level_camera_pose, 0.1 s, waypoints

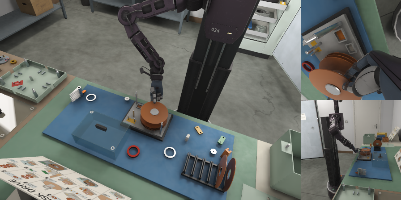R 54 701 613, 2 2 -100, 0 100 2, 0, tips 12 32 105, 20 44 106, 4 45 105, -9 36 47, -18 35 43. Base. Camera 799, 4 74 67, 100 -5 0
R514675403502502400500600502000t500500500i500500500m500500500r500500500l500500500 B500500500

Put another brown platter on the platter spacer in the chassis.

R514676404500511401500599511014t500495500i500509500m500507500r500499503l500499501
